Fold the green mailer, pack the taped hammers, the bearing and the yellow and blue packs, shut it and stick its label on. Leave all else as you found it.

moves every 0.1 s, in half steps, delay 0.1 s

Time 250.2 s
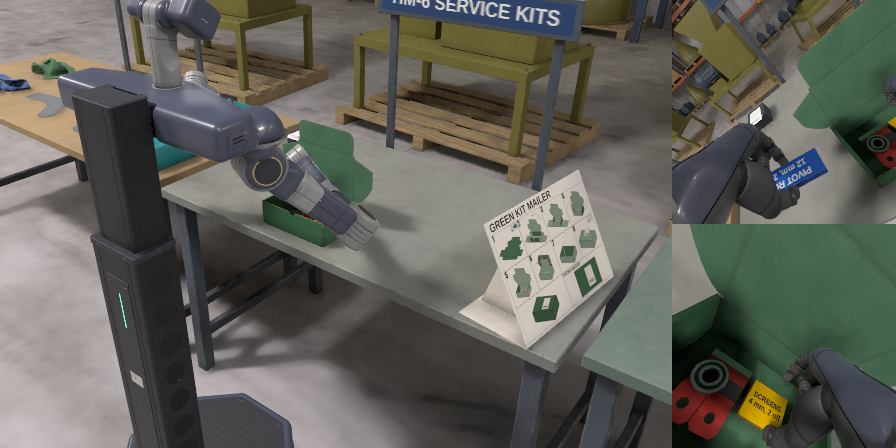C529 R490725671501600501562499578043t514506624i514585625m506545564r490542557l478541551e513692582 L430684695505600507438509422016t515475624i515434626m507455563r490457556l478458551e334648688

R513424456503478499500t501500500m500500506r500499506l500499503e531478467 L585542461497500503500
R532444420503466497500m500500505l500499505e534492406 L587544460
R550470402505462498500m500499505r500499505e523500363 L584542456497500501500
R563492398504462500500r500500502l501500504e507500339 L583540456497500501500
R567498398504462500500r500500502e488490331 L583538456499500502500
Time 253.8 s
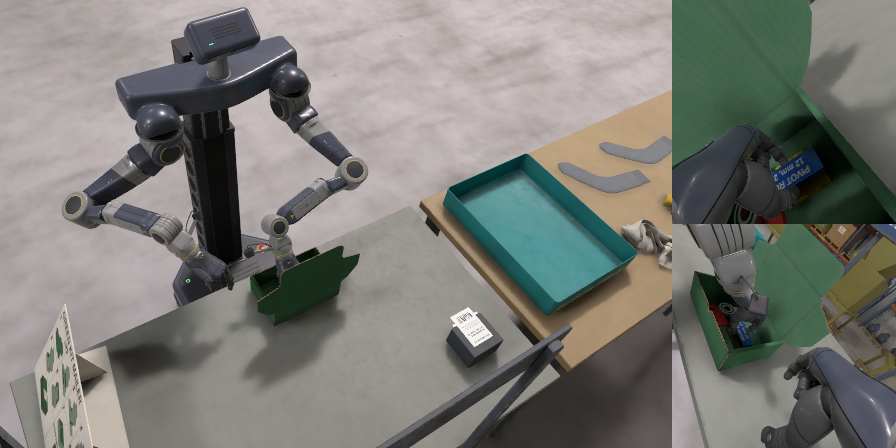C551 R444847472509600497592491462045t515506624i514587625m506543574r490540566l479539560e346819510 L496875482501600500447501585016t515475624i516434625m507455563r490457556l478458551e541811556

Le472572533
Le464572532
Le458568532
L498504502e455562530
Le451558528
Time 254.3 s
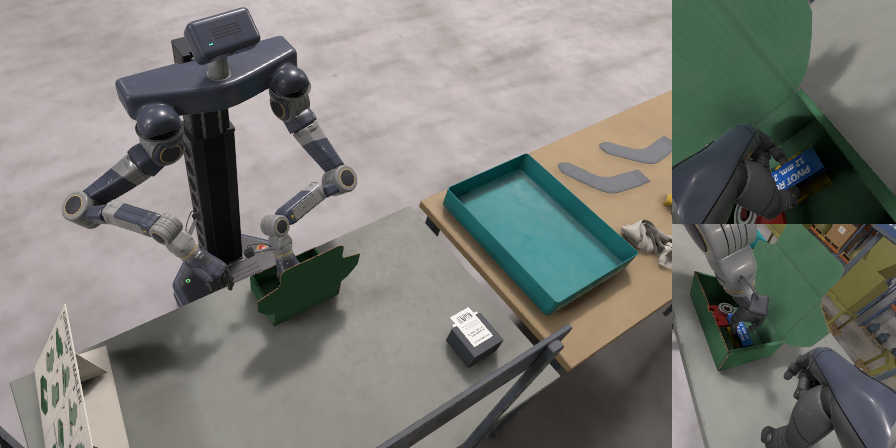C551 R444847472509600497592491462045t515506624i514587625m506543574r490540566l479539560e346819510 L496875482500600500447500585016t515475624i516434625m507455563r490457556l478458551e533829565

Le447552527
Le445546525
Le445542521
L500504504e453532516
Le474516509
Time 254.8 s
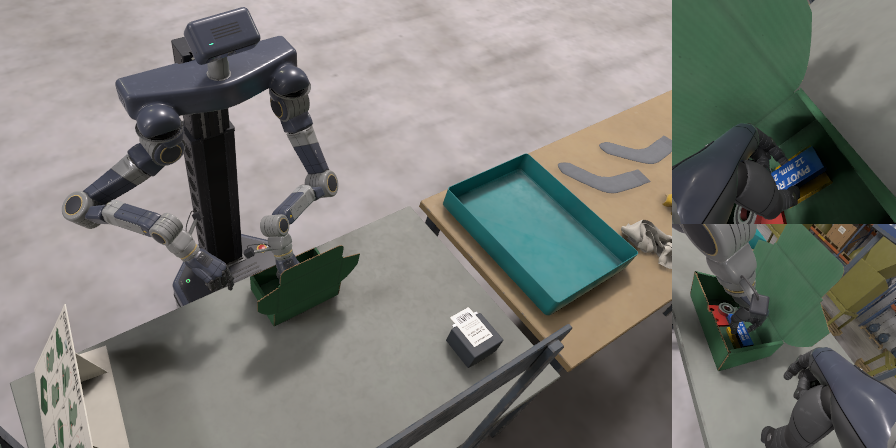C551 R444847472509600497592491462045t515506624i514587625m506543574r490540566l479539560e346819510 L496875482500600500447501585016t515475624i516434625m507455563r490457556l478458551e519843572

hold
hold
R502462468492480496500t500505500i501496500 Lt502486497i501512497
R501426430484460491500t500513500i501488500 L500502504t500495499i500504499
R498416410482454489500i500488500 L500494502t500501500i500499500
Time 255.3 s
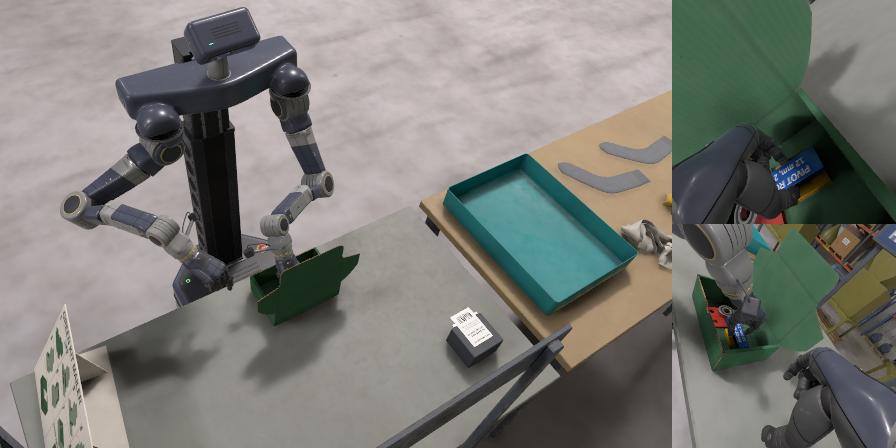C551 R444842466511599493595488472041t515508624i515585625m506543574r490540566l479539560e346817508 L496875483501600499447501585016t515475624i516433626m507455563r490457556l478458551e516845573

R493422406483454487500t500511500i500490500 L500480502t500502500i501498500
R485430401485454485500t500502500 L500452502t500503500i501497500
R481440399485454485500t500501500i500497500 L500428504t500504500i500496500
R485452403487456485500t500502500 L498424506500504500500t500505500i499493500m500501505r500500503l500502504
R487462405489460485500t500503500i500495499r500500499l500500499 L498428508500508498500m500501506r500501504l500501503
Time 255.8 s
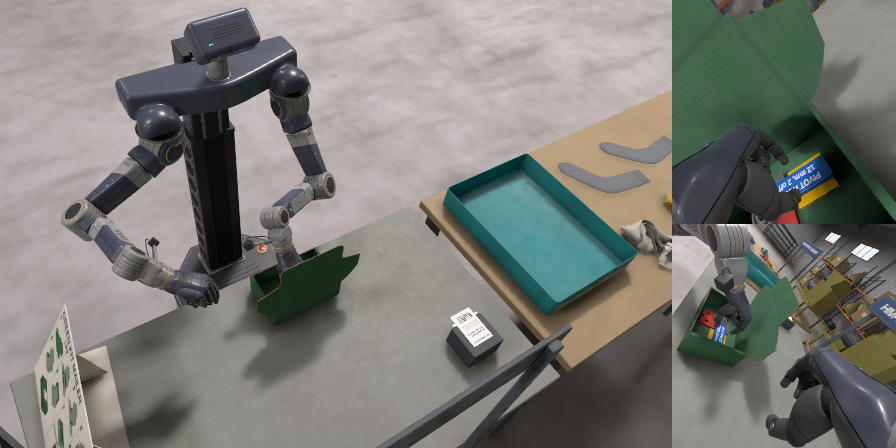C551 R441823438528595488595474518024t515519624i515573625m506543574r490540566l479539560e354808492 L495863483501600500447501585023t515479624i516428626m507455563r490457556l478458551e517843570

R512476426491462486500t500502500i500499500r499500500l500499500e571460439 L495424518498518494500m500500506r500502507l501502505e521478481
R552490464491458484500t500504499i500495499r500500499l500500499 L488414533494534490500m500500506e528480491
R582502508491454482500t499500500i500502500r500500501l500500501 L490408544493544488500m500500505r500500503l500500502e532482500
R594506547491454482500 L496406548493548488500r500500502l500500502e536480504
R593508571493456482500t500499501 L506404548491550488500r500500502l501501502
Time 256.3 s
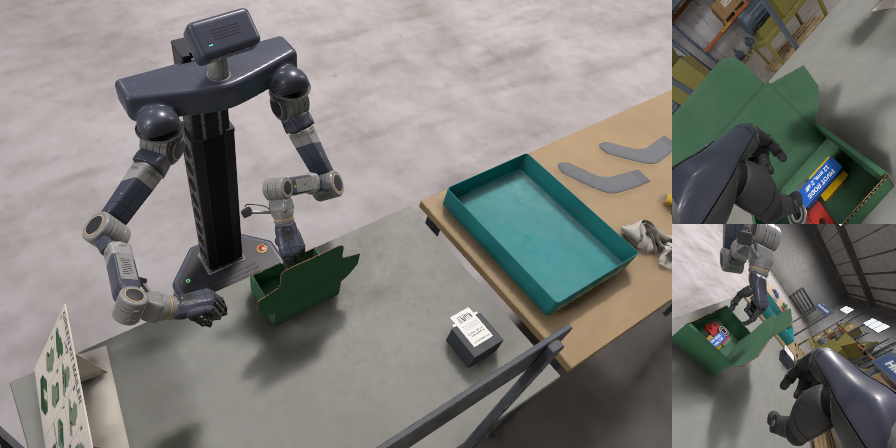C551 R454819428547588496574463556019t515522624i515570625m506543574r490540566l479539560e374801477 L494841489508599494473508596027t515482624i515424626m507456573r490459563l478460556e523838567

R590508580497456480500 L514404547491548488500m500500501l501501503
R588510582499454480500l500500499e571516489 L524408545488548489500r500501501
R588512580501454480500e579508490 L534410540486550491500
R573510566501462484500e570506495 L546412536486548493500
R542508540500478490500e546502498 L556414533486548493500
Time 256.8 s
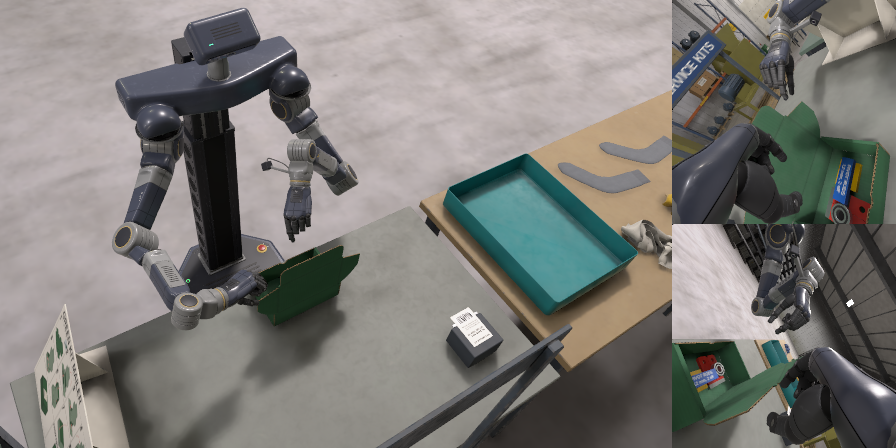C551 R479822450560578518536454581021t515522625i515572625m506543574r490540567l478539559e392806474 L500815500512597477521520596028t515482624i515424626m507456574r490460566l479461559e535831570

R515504519500490496500 L565420527486548495500
L573428522486548495500
L583438514484548497500
R500500502 L592448506484548499500
L596468497484548501500
